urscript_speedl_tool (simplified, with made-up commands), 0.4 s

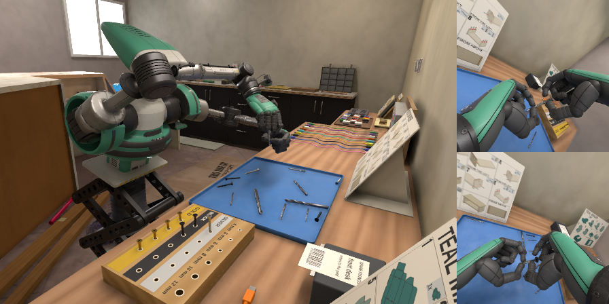R 144 236 895, 11 99 1, 60 -6 -79, 6, tips 17 32 106, 18 62 108, 6 43 74, -10 40 66, -21 39 59. L 145 263 897, -63 10 -77, -77 0 64, 0, tips 18 -37 106, 20 -53 108, 7 -45 64, -10 -42 58, -22 -41 52. Base. Camera 426, 1 32 95, 100 -4 0

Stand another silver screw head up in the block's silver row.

right: speedl(in_tool([0.000, 0.000, 0.000, 0.00, 0.00, 0.00]), a=5)
right: rq_move(255)
right: set_thumb([0.000, 0.008, 0.000])
right: set_index([0.004, -0.018, 0.001])
right: set_middle([0.000, 0.000, 0.000])
right: set_ring([0.000, 0.000, 0.000])
right: set_little([0.000, 0.000, 0.000])
left: speedl(in_tool([0.000, 0.000, 0.000, 0.00, 0.00, 0.00]), a=5)
left: rq_move(255)
left: set_thumb([0.000, 0.000, 0.000])
left: set_index([0.000, 0.000, 0.000])
left: set_middle([0.000, 0.000, 0.000])
left: set_ring([0.000, 0.000, 0.000])
left: set_little([0.000, 0.000, 0.000])
set_base([0.000, 0.000, 0.000])
